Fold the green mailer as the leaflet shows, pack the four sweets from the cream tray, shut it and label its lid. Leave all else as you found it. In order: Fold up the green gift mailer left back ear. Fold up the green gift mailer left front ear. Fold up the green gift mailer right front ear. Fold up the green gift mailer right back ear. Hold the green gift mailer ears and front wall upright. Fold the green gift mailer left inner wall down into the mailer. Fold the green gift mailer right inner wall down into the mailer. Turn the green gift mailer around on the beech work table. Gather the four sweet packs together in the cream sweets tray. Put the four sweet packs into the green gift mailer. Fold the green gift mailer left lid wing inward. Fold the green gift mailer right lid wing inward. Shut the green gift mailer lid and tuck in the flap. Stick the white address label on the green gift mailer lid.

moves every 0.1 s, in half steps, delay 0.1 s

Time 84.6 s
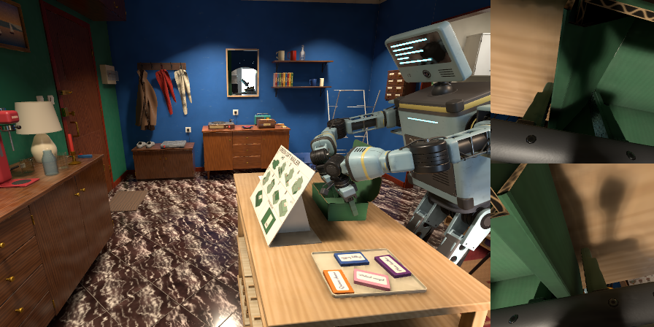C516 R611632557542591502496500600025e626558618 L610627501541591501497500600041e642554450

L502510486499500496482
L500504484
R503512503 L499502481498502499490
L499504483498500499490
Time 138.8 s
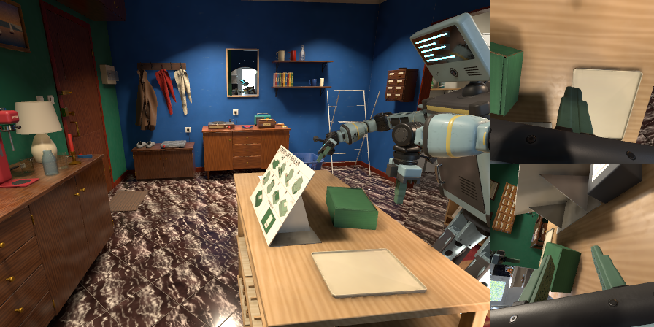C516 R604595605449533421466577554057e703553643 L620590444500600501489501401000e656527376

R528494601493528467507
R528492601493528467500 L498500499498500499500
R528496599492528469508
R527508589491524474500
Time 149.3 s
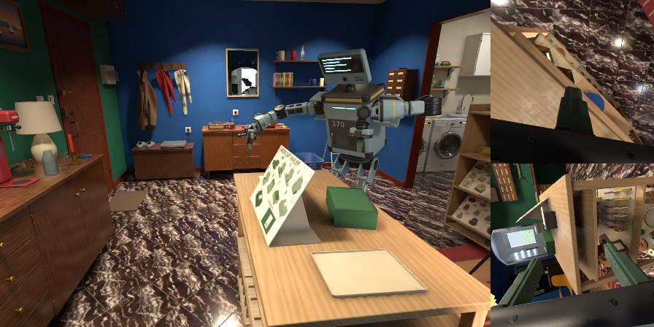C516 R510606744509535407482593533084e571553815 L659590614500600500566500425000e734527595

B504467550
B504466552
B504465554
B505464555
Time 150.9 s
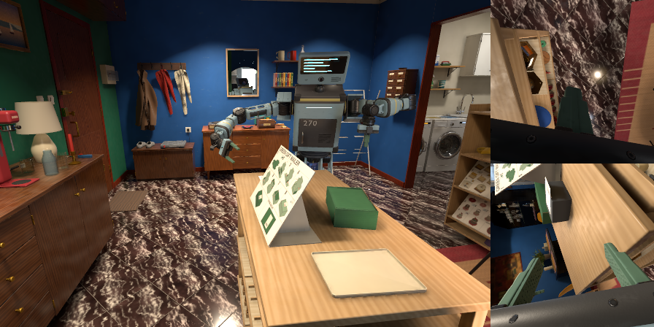C516 R485606649568535436465593514084e484553740 L683590650500600500599500486000e752527687

B504465554
B504466552
B504467550
B504468548
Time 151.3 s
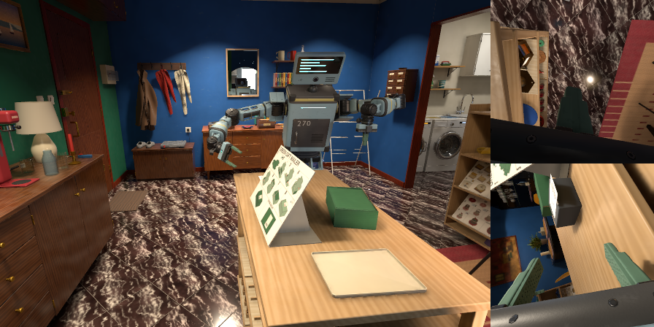C516 R489606630577535446463593508084e475553722 L685590659500600500600500501000e748527703

B503469546
B503472543
B503474540
B502475537
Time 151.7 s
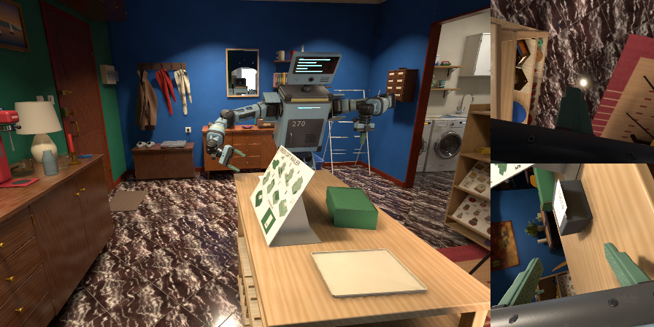C516 R496606611584535458463593503084e469553700 L685590668500600500599500515000e742527720

B502477535
B502480532
B502482528
B502484524
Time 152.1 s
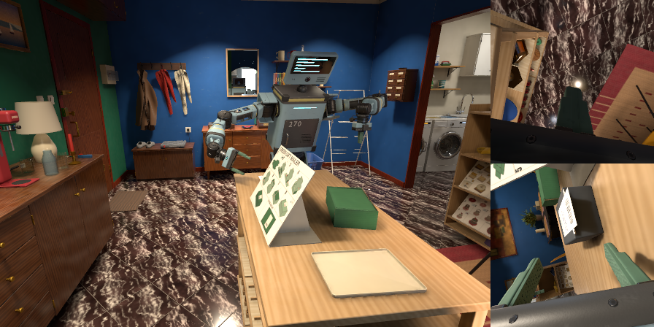C516 R503606596588535468462593499084e466553680 L684590675500600500596500527000e734527735

B501486521
B501488517
B501491514
B500494510
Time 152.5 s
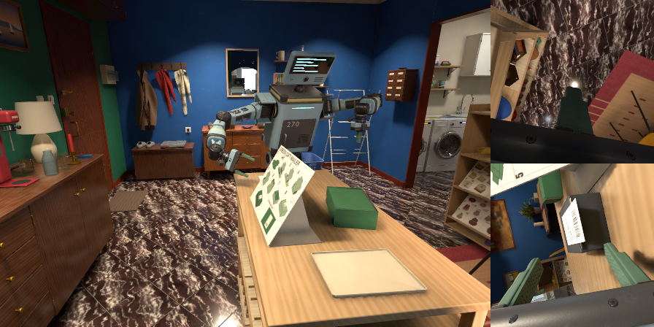C516 R507606589590535473463593496084e465553673 L684590678500600500595500532000e730527740

B500496506
hold
hold
hold
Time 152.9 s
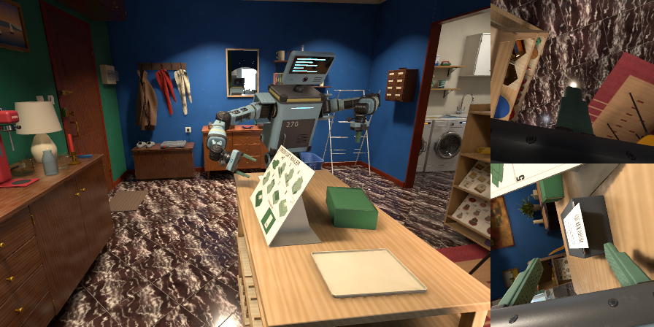C516 R509606587590535475463593496084e465553669 L683590680500600500594500534000e729527742

hold
hold
hold
R507512491500500500477
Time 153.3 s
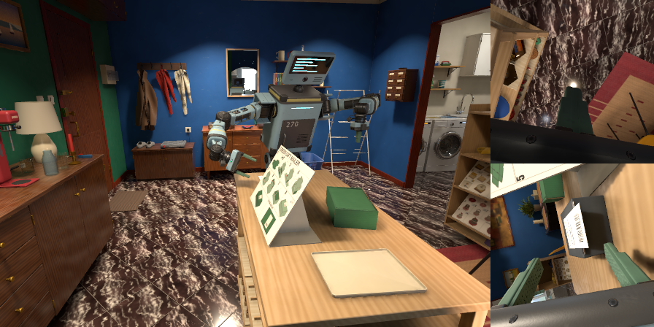C516 R509606587590535475463593496084e465553669 L683590680500600500594500534000e729527742

R513524485500498500460
R518528482500498500460
R521528483500500500465
R529524485
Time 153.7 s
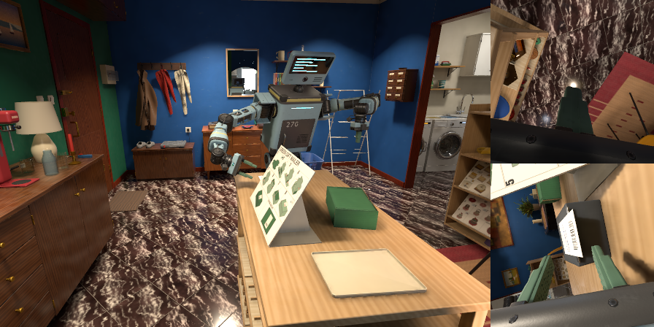C516 R511611584590535476463593495045e469556666 L683590679500600500594500534000e729527742

R535520487500500500488
R534516489
R527512493
R516506496
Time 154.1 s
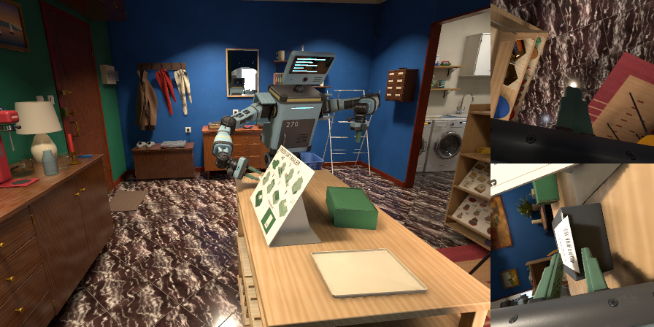C516 R519615581590535476463593495026e473560662 L683590679500600500594500534000e729527742

R504502499
hold
R498500499500500500474
hold
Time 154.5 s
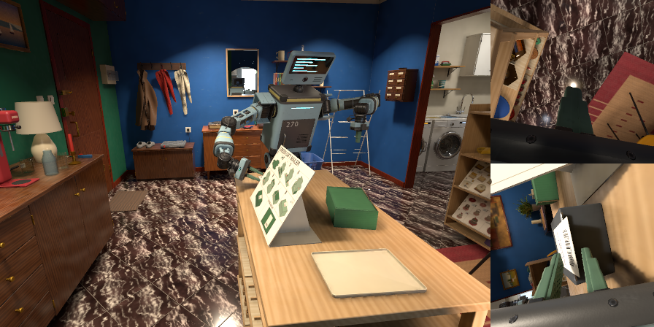C516 R520616581590535476463593495019e474560662 L683590680500600500594500534000e729527742

hold
hold
R500508500
R499488502502500509500
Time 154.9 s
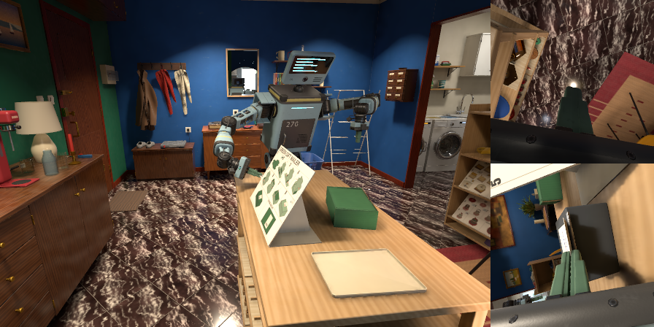C516 R520614581591533476465593495000e474560662 L684590680500600500594500534000e729527742

R499458502500500515500
R499432504498500516500
R496426505498500514500
R501428504499498512500
